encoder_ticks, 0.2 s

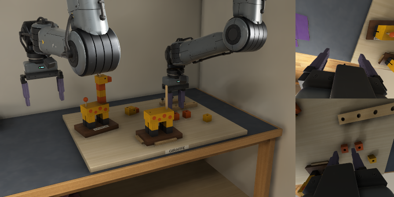R joints -11 -4 -8 88 23 -77 -13, 343 -199 77, -1 0 -100, -4 -100 0, 42. L joints -18 -3 10 114 1 -96 -12, 320 300 200, 0 0 -100, 0 -100 0, 94. Torso joints 771. Base. Camera -684 421 522, 85 -41 -33, -44 -90 -2
1921,2005,1959,3048,2305,1176,1900,42,1842,2013,2160,3349,2064,956,1914,94,771,0,0,2048

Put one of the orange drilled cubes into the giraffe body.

1936,1986,1987,2986,2285,1224,1902,42,1842,2013,2160,3349,2064,956,1914,94,771,0,0,2048
